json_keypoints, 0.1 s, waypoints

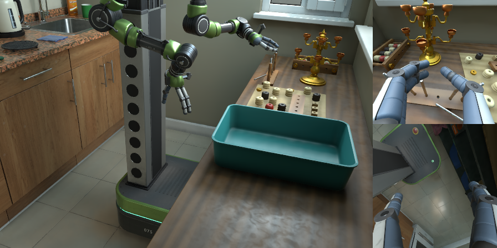R 117 -183 804, 5 -1 -100, 90 -44 5, 126, tips 0 -75 146, 12 74 147, -12 74 147. L 427 454 933, 92 12 -38, 9 -99 -10, 22, tips 0 20 145, 12 -19 146, -12 -19 146. Base. Camera 599 -1356 1376, -30 83 -46, 93 36 3
{"right": {"points": [111.5, -182.4, 923.4, 51.5, -151.3, 800.3, 182.9, -214.9, 806.9], "thumb": [0.0, -74.9, 145.6], "index": [11.5, 73.7, 146.7], "middle": [-11.5, 73.7, 146.7]}, "left": {"points": [317.5, 440.5, 979.4, 429.2, 433.8, 931.3, 425.7, 475.1, 935.4], "thumb": [0.0, 19.8, 145.1], "index": [11.5, -18.9, 146.5], "middle": [-11.5, -18.9, 146.2]}, "base": [0.0, 0.0, 0.000]}

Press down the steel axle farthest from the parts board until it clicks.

{"right": {"points": [112.1, -182.5, 923.4, 52.0, -151.6, 800.2, 183.4, -215.2, 806.8]}, "left": {"points": [341.5, 440.8, 1018.1, 436.6, 448.8, 942.6, 425.9, 488.1, 944.2], "thumb": [0.0, 19.7, 145.7], "index": [11.5, -19.1, 146.4], "middle": [-11.5, -19.2, 146.2]}, "base": [0.5, -0.2, 0.000]}
